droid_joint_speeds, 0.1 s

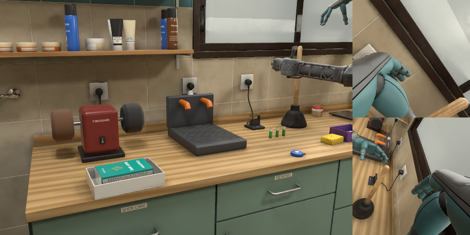R joints 19 130 22 132 126 -60 37, 360 -222 549, 0 0 -100, 98 22 0, 96, tips 15 -12 123, 21 106 124, 4 106 125, -13 107 122. L joints 52 32 -53 76 141 -49 6, 591 15 354, -46 -89 -1, -89 46 1, 96, tips 15 12 123, 21 -106 124, 4 -106 125, -12 -107 121. Torso joints 503. Base. Camera 650 1694 450, 30 -93 -23, -95 -30 -1

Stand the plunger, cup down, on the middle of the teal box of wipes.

[0.00, 0.00, 0.00, 0.00, 0.00, 0.00, 0.00, 0.00, 0.000, 0.000, 0.000, 0.000, 0.000, 0.000, 0.000, 0.000, 0.000, 0.000, 0.000, 0.000, -0.04, -0.01, -0.03, 0.13, -0.05, 0.13, 0.04, 0.00, 0.000, -0.022, 0.005, 0.000, 0.030, 0.005, 0.000, 0.026, 0.000, 0.000, 0.025, 0.000, 0.000, 0.000, 0.000, 0.00]
